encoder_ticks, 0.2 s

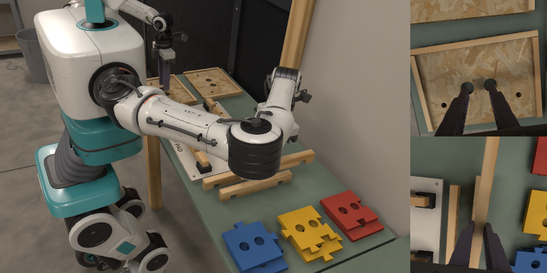R joints 110 69 -110 114 -84 86 -129, 404 -337 91, 0 -1 -100, -14 -99 1, 19. L joints 110 66 -122 121 -90 75 -130, 376 300 33, 0 0 -100, -6 -100 0, 37. Torso joints 318. Base. Camera -125 -842 707, 42 68 -60, 87 -50 5
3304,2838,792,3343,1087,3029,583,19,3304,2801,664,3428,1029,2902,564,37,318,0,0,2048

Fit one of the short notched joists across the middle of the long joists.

3295,2770,807,3399,1100,3013,698,0,3303,2801,663,3428,1028,2901,564,37,319,0,0,2048
